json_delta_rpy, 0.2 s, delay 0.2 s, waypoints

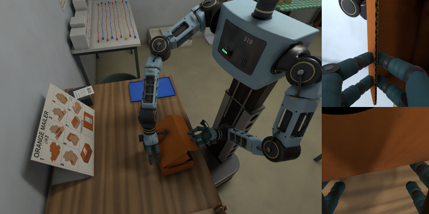R 521 28 53, 14 35 -92, 15 92 37, 90, tips 19 -53 131, 19 53 131, -19 53 131, -19 -53 131. L 340 84 145, 95 -17 27, 26 -5 -96, 0, tips 19 4 130, 19 -8 129, -19 -8 128, -19 5 130. Base. Camera 680 408 897, -31 -57 -76, -88 48 0

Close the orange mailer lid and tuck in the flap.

{"right": {"position": {"x": 0.2, "y": 0.9, "z": 0.4}, "rotation": {"roll": -0.3, "pitch": -1.1, "yaw": -0.3}, "thumb": {"thumb_x": 0.0, "thumb_y": 0.5, "thumb_z": 0.2}, "index": {"index_x": 0.0, "index_y": -0.2, "index_z": 0.2}, "middle": {"middle_x": 0.0, "middle_y": 0.6, "middle_z": 0.7}, "ring": {"ring_x": 0.0, "ring_y": 0.3, "ring_z": -0.1}}, "left": {"position": {"x": -4.1, "y": 1.2, "z": 10.2}, "rotation": {"roll": 0.5, "pitch": 0.5, "yaw": -0.1}, "thumb": {"thumb_x": 0.0, "thumb_y": -20.0, "thumb_z": -13.2}, "index": {"index_x": 0.0, "index_y": 26.9, "index_z": -16.3}, "middle": {"middle_x": 0.0, "middle_y": 23.2, "middle_z": -13.4}, "ring": {"ring_x": 0.0, "ring_y": -30.9, "ring_z": -23.3}}, "base": {"forward": 0.0, "left": -0.2, "turn_left": 0.0}}
